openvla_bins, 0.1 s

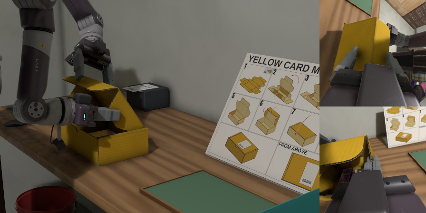R -118 21 1268, 81 6 58, 56 21 -80, 6. L -180 -71 1356, 13 81 -58, -75 -31 -59, 84. Base. Camera 475, -1 -97 -26

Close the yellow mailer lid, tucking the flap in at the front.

128 128 128 128 128 128 12 128 128 128 128 128 128 228 128 128 128
